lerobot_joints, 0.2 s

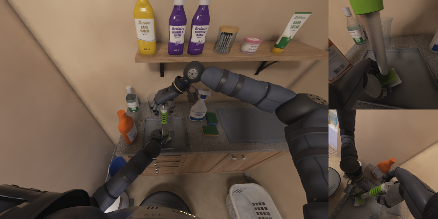R joints 87 22 -83 96 105 -63 -29, 458 63 1140, 1 1 -100, -17 99 1, 38, tips 15 20 124, 24 73 125, 7 74 125, -10 41 65, -21 39 60. L joints -1 12 -37 116 -22 -75 85, 457 68 897, 27 -36 -89, -81 -59 0, 49, tips 16 -14 125, 21 -78 125, 4 -78 126, -12 -77 122, -28 -89 109. Torso joints 814. Base. Head 8 47. Camera 129 11 1525, 67 10 -74, 14 -99 0
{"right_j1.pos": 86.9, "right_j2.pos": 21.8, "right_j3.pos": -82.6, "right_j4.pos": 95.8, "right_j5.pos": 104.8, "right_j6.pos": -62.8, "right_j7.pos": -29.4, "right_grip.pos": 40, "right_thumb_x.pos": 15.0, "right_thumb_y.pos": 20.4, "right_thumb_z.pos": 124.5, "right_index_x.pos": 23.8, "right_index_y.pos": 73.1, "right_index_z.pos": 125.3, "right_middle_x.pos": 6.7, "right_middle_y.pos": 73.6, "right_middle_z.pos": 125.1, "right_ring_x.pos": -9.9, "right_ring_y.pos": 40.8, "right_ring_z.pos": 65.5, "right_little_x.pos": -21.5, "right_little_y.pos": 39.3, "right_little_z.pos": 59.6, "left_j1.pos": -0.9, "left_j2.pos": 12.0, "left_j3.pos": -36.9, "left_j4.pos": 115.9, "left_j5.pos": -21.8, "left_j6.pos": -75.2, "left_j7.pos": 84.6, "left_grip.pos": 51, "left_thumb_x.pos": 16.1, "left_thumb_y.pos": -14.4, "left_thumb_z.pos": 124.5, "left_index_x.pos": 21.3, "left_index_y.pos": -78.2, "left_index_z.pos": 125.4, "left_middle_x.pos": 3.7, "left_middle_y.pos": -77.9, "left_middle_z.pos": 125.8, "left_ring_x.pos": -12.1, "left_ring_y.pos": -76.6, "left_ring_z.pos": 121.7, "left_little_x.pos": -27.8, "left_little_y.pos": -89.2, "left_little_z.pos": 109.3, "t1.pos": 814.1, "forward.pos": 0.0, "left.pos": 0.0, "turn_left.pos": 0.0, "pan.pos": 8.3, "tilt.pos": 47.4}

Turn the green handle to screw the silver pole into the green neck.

{"right_j1.pos": 84.6, "right_j2.pos": 15.3, "right_j3.pos": -78.4, "right_j4.pos": 84.0, "right_j5.pos": 114.4, "right_j6.pos": -77.8, "right_j7.pos": -57.6, "right_grip.pos": 39, "right_thumb_x.pos": 14.9, "right_thumb_y.pos": 20.5, "right_thumb_z.pos": 124.5, "right_index_x.pos": 23.8, "right_index_y.pos": 73.2, "right_index_z.pos": 125.3, "right_middle_x.pos": 6.7, "right_middle_y.pos": 73.7, "right_middle_z.pos": 125.1, "right_ring_x.pos": -9.9, "right_ring_y.pos": 40.6, "right_ring_z.pos": 64.9, "right_little_x.pos": -20.8, "right_little_y.pos": 39.0, "right_little_z.pos": 58.8, "left_j1.pos": -0.8, "left_j2.pos": 12.0, "left_j3.pos": -36.8, "left_j4.pos": 116.3, "left_j5.pos": -21.5, "left_j6.pos": -75.6, "left_j7.pos": 84.4, "left_grip.pos": 35, "left_thumb_x.pos": 18.4, "left_thumb_y.pos": -50.4, "left_thumb_z.pos": 114.5, "left_index_x.pos": 20.1, "left_index_y.pos": -56.7, "left_index_z.pos": 120.5, "left_middle_x.pos": 4.7, "left_middle_y.pos": -64.9, "left_middle_z.pos": 122.4, "left_ring_x.pos": -12.1, "left_ring_y.pos": -73.0, "left_ring_z.pos": 121.3, "left_little_x.pos": -27.8, "left_little_y.pos": -89.1, "left_little_z.pos": 109.4, "t1.pos": 811.7, "forward.pos": -0.1, "left.pos": 0.0, "turn_left.pos": 0.0, "pan.pos": 8.3, "tilt.pos": 47.4}
